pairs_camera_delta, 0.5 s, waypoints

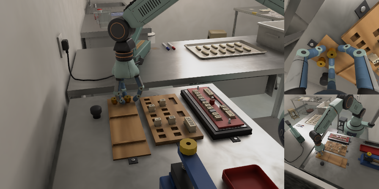R -54 11 852, 4 89 46, 40 40 -82, 37, tips 0 -26 147, 24 14 147, -23 13 147. Base. Camera 420, -3 -89 -46

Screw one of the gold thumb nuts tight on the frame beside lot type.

position x=+0 y=+0 z=+0 grip=-12 thumb thumb_x=+0 thumb_y=+6 thumb_z=+0 index index_x=-4 index_y=-3 index_z=+0 middle middle_x=+5 middle_y=-3 middle_z=+0
